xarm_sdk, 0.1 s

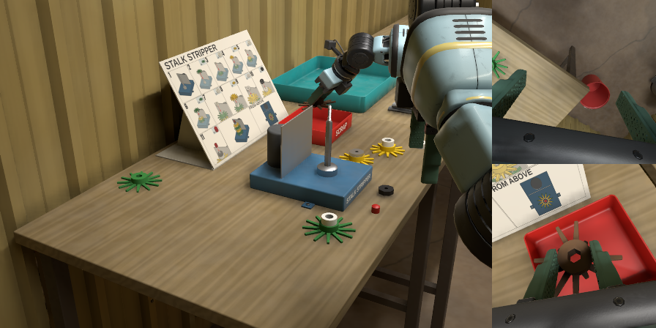R 582 -721 111, 52 -40 -75, -60 -80 1, 38. L 428 57 287, 0 0 -100, 0 100 0, 110. Base. Camera 581 825 629, 12 -90 -42, -99 -12 -2
right.set_servo_cartesian([582.2, -720.9, 110.7, 179.1, -41.0, -36.4])
right.set_gripper_position(295)
left.set_servo_cartesian([428.3, 56.6, 286.9, -180.0, 0.0, -180.0])
left.set_gripper_position(850)
base.move(0.0, 0.0, 0.0)

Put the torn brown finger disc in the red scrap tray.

right.set_servo_cartesian([584.8, -741.2, 93.7, 179.1, -41.0, -37.4])
right.set_gripper_position(218)
left.set_servo_cartesian([428.4, 56.7, 286.7, -180.0, 0.0, -180.0])
